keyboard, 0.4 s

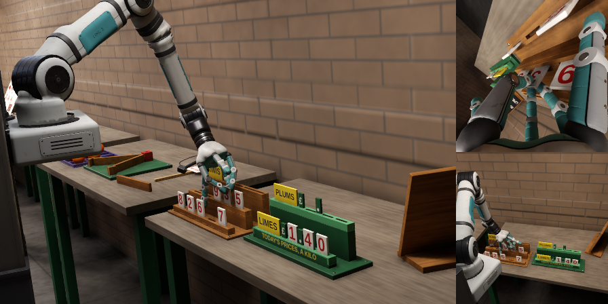R -46 478 1804, 34 79 -52, 86 -2 52, 2, tips 0 -9 146, 106 -35 135, 6 7 147, -6 7 146, -106 -34 135. Base. Camera 585, -2 20 98, 100 9 0

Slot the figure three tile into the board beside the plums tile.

> d2 r47 s2 z6 index -3 2 2 little 3 1 2
